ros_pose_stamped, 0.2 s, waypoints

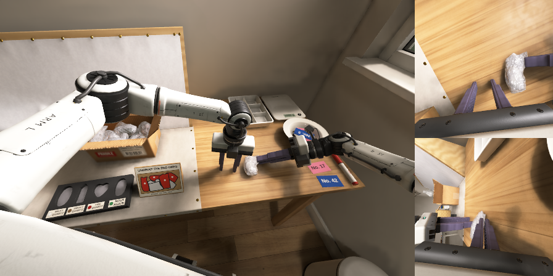R 534 -94 17, -12 85 -51, 7 -51 -86, 4. L 469 25 13, -1 0 -100, 13 -99 0, 40. Base. Head 15 48. Camera 145 21 531, 65 17 -74, 26 -97 0
right_pose: {position: {x: 0.5344, y: -0.0943, z: 0.0168}, orientation: {x: -0.867, y: -0.061, z: 0.036, w: 0.494}}
right_gripper: {position: 0.0043}
left_pose: {position: {x: 0.4693, y: 0.0247, z: 0.0129}, orientation: {x: -0.998, y: -0.064, z: 0.004, w: 0.000}}
left_gripper: {position: 0.0399}
base: {forward: 0.0000, left: 0.0000, turn_left: 0.000}
head: {pan: 0.261, tilt: 0.836}

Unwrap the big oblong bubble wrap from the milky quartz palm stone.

right_pose: {position: {x: 0.5349, y: -0.0930, z: 0.0150}, orientation: {x: -0.873, y: -0.056, z: 0.030, w: 0.484}}
right_gripper: {position: 0.0001}
left_pose: {position: {x: 0.4729, y: 0.0232, z: 0.0309}, orientation: {x: -0.998, y: -0.064, z: 0.003, w: -0.026}}
left_gripper: {position: 0.0340}
